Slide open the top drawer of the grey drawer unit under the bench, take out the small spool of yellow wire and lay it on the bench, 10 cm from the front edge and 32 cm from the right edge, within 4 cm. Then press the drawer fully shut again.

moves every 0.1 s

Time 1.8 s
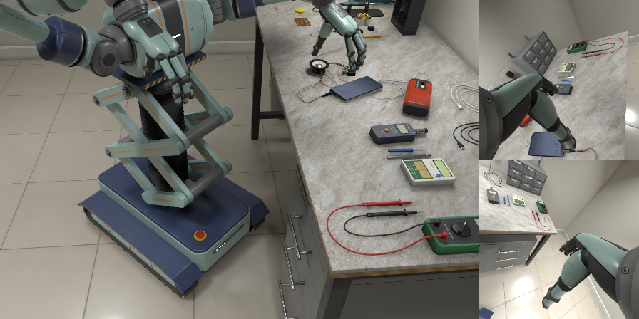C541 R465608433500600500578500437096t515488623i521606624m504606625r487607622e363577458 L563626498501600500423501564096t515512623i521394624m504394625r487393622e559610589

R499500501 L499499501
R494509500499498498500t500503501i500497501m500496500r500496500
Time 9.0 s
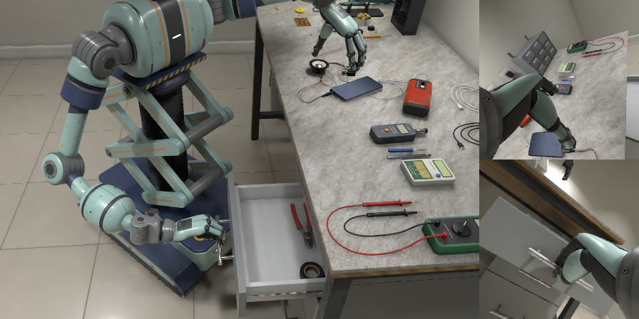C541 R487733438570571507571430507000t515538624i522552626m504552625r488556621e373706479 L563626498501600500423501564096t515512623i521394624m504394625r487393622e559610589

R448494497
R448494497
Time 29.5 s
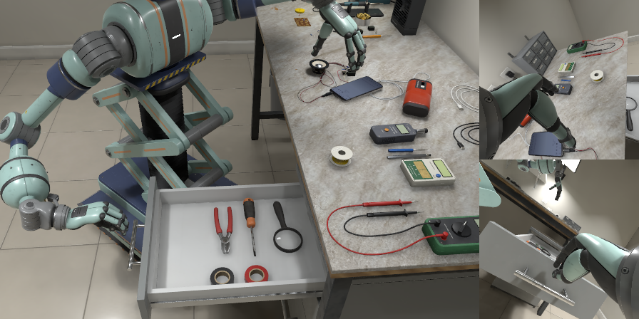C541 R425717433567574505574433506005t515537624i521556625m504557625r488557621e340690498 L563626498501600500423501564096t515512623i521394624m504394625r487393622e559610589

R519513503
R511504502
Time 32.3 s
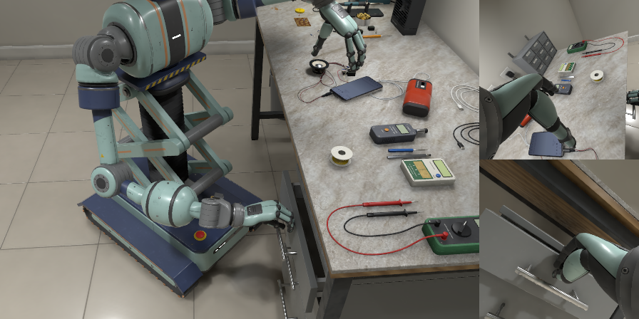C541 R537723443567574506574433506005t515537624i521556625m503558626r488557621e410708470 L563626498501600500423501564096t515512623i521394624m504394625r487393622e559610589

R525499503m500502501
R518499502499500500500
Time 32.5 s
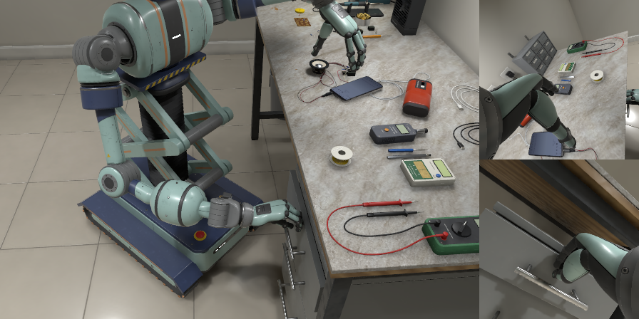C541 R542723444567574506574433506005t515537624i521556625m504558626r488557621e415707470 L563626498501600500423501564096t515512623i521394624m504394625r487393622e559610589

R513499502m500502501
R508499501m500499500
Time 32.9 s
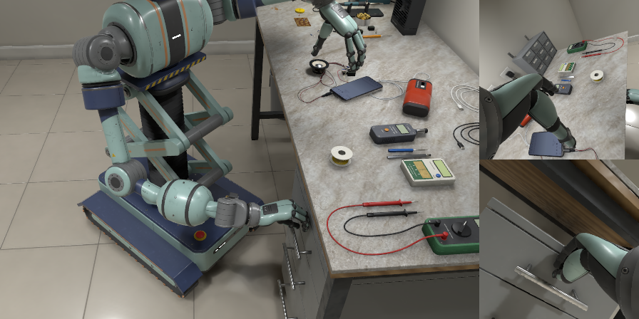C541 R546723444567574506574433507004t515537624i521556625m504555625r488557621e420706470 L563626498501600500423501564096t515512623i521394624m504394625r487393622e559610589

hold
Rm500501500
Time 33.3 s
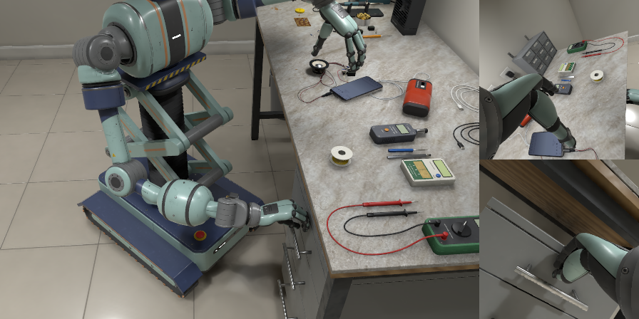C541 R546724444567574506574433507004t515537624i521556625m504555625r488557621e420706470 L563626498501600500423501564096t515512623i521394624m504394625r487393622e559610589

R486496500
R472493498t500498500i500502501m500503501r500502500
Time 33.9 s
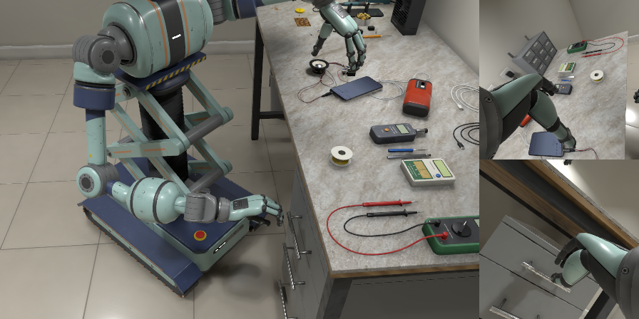C541 R524717442567574506574433507025t515527624i521567625m504567625r488567621e400707468 L563626498501600500423501564096t515512623i521394624m504394625r487393622e559610589

R467483497t500489500i500511500m500511500r500511500
R475486498t500489500i500511500m500511500r500511500
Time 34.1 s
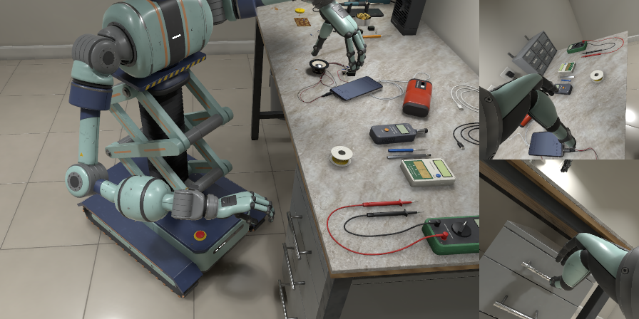C541 R517713441567574506574433507038t515520624i521574625m504574625r488574621e393706467 L563626498501600500423501564096t515512623i521394624m504394625r487393622e559610589

R486492500t500489500i500511500m500511500r500511500
Rt500488500i500511500m500511500r500511500
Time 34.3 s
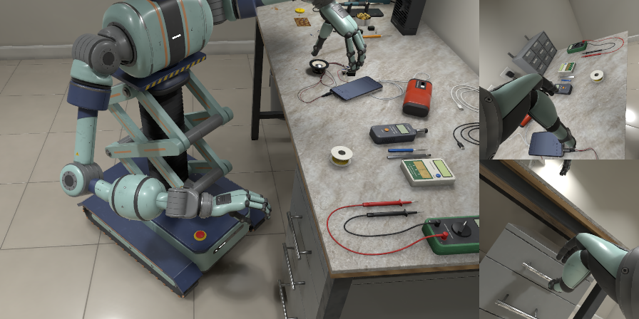C541 R515712441567574506574433507052t515514625i521580625m504581625r488581622e390705466 L563626498501600500423501564096t515512623i521394624m504394625r487393622e559610589

R500499501t500488500i500511500m500511500r500511500
Rt500488500i500511500m500511500r500511500
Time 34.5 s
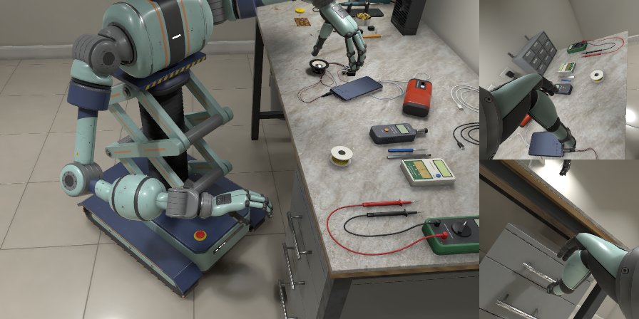C541 R515712441567574506574433507066t515506625i521587625m504588625r487588622e390705466 L563626498501600500423501564096t515512623i521394624m504394625r487393622e559610589

Rt500488500i500511500m500511500r500511500
R499499501t500489500i500509500m500511500r500511500
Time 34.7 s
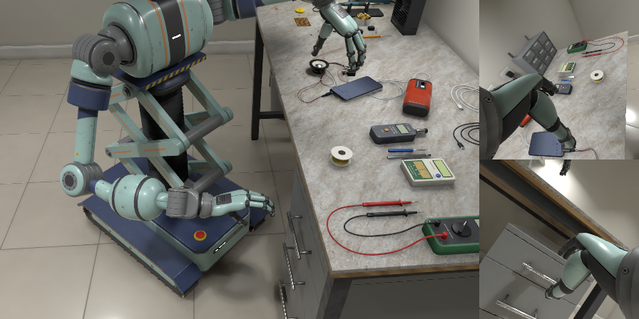C541 R515712441567574506574433507081t515499625i521595625m504595625r487595622e390705466 L563626498501600500423501564096t515512623i521394624m504394625r487393622e559610589

Rt500489499i500510500m500511500r500509500
Rt500491499m500510500r500508500
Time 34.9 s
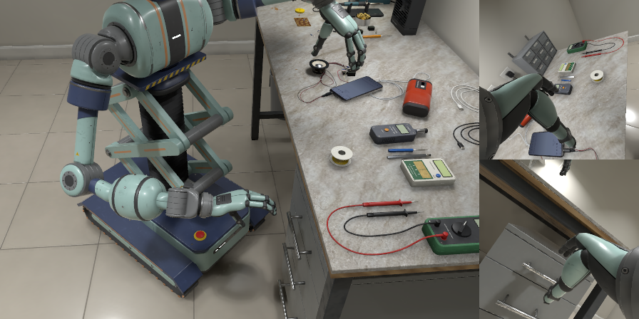C541 R515712441567574506574433507095t515492624i521601625m504602625r487601622e390705466 L563626498501600500423501564096t515512623i521394624m504394625r487393622e559610589

Ri500507499r500507500
hold
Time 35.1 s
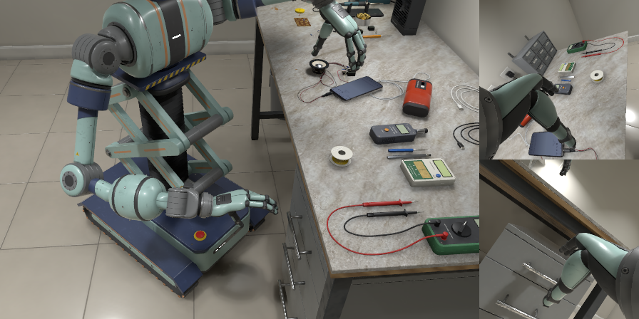C541 R515712441567574506574433507096t515489623i521604625m504606625r487606622e390705466 L563626498501600500423501564096t515512623i521394624m504394625r487393622e559610589

hold
hold
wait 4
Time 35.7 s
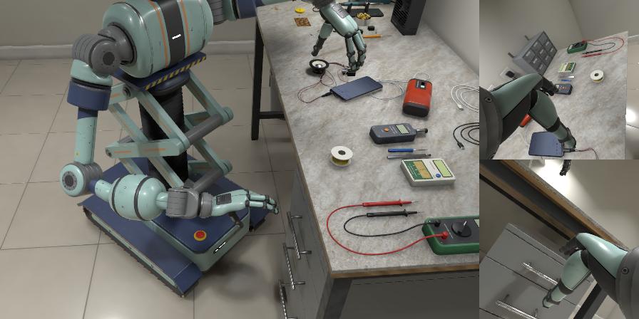C541 R515712441567574506574433507096t515488623i521604625m504606625r487607622e390705466 L563626498501600500423501564096t515512623i521394624m504394625r487393622e559610589

hold
hold
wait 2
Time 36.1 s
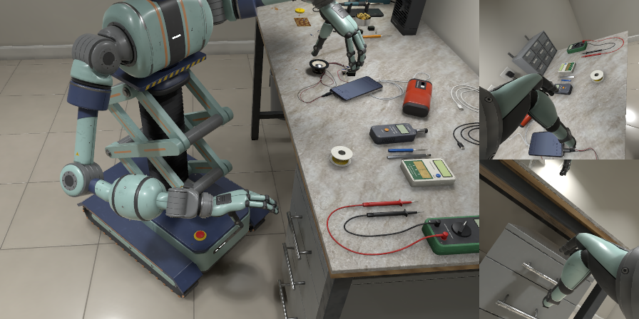C541 R515712441567574506574433507096t515488623i521604625m504606625r487607622e390705466 L563626498501600500423501564096t515512623i521394624m504394625r487393622e559610589

hold
hold
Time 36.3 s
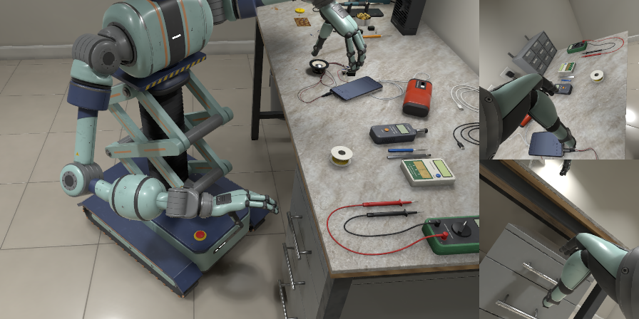C541 R515712441567574506574433507096t515488623i521604625m504606625r487607622e390705466 L563626498501600500423501564096t515512623i521394624m504394625r487393622e559610589

hold
hold
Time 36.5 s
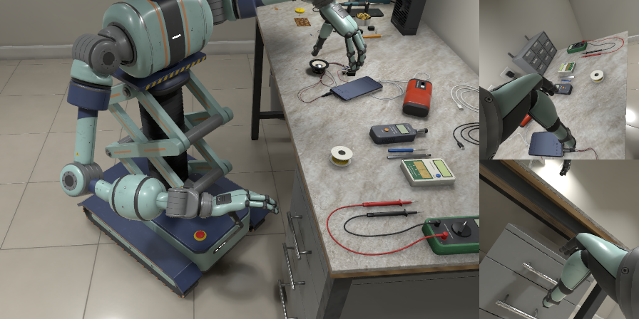C541 R515712441567574506574433507096t515488623i521604625m504606625r487607622e390705466 L563626498501600500423501564096t515512623i521394624m504394625r487393622e559610589

done
